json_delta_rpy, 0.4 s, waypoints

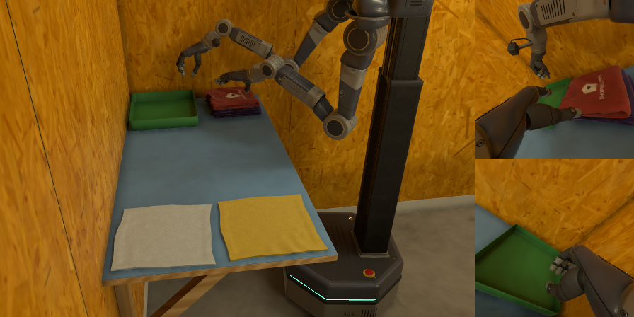R 672 -232 963, 21 1 -98, 97 8 21, 22, tips 15 28 124, 21 66 126, 4 66 126, -13 66 122, -28 68 109. L 471 -85 933, 29 -25 -93, -70 60 -38, 72, tips 63 -32 119, 22 -116 120, 4 -121 122, -15 -126 114, -35 -117 92. Base. Camera 432 1510 1564, 2 -87 -50, -100 -2 -1

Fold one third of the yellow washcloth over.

{"right": {"position": {"x": -0.1, "y": 0.1, "z": 0.0}, "grip": 0.24, "thumb": {"thumb_x": -0.1, "thumb_y": -0.2, "thumb_z": 0.3}, "index": {"index_x": 0.0, "index_y": 0.3, "index_z": 0.2}, "middle": {"middle_x": -0.5, "middle_y": 0.6, "middle_z": -0.7}, "ring": {"ring_x": 0.0, "ring_y": 0.3, "ring_z": -0.1}, "little": {"little_x": 0.1, "little_y": 0.1, "little_z": 0.0}}, "left": {"position": {"x": 0.1, "y": 0.0, "z": 0.0}, "grip": 1.00, "thumb": {"thumb_x": -47.0, "thumb_y": 43.8, "thumb_z": 3.9}, "index": {"index_x": -1.0, "index_y": 10.0, "index_z": 5.0}, "middle": {"middle_x": 0.0, "middle_y": 15.0, "middle_z": 3.0}, "ring": {"ring_x": 2.0, "ring_y": 19.0, "ring_z": 8.0}, "little": {"little_x": 6.5, "little_y": 12.2, "little_z": 9.9}}, "base": {"forward": -0.2, "left": -0.1, "turn_left": 0.0}}
